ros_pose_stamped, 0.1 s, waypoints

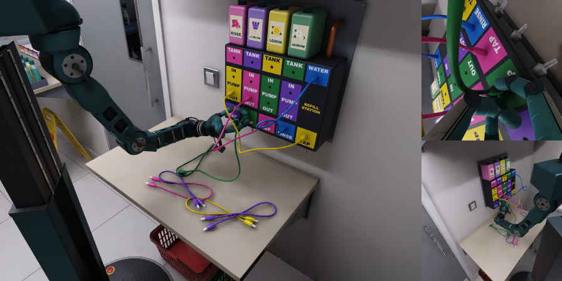R 617 132 1147, 96 -9 25, 14 97 -22, 23, tips 0 29 106, 12 7 149, -14 8 150. Base. Camera 337 -815 1713, 12 82 -56, 99 -16 -2
pose: {position: {x: 0.6170, y: 0.1318, z: 1.1472}, orientation: {x: -0.041, y: 0.610, z: -0.125, w: 0.781}}
gripper: {position: 0.0230}
thumb: {thumb_x: 0.0000, thumb_y: 0.0294, thumb_z: 0.1065}
index: {index_x: 0.0117, index_y: 0.0067, index_z: 0.1491}
middle: {middle_x: -0.0143, middle_y: 0.0083, middle_z: 0.1497}
base: {forward: 0.0000, left: 0.0000, turn_left: 0.000}

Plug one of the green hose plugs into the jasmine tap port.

pose: {position: {x: 0.6158, y: 0.1312, z: 1.1471}, orientation: {x: -0.041, y: 0.610, z: -0.125, w: 0.781}}
gripper: {position: 0.0076}
thumb: {thumb_x: 0.0000, thumb_y: 0.0293, thumb_z: 0.1047}
index: {index_x: 0.0007, index_y: -0.0003, index_z: 0.1421}
middle: {middle_x: -0.0033, middle_y: 0.0013, middle_z: 0.1427}
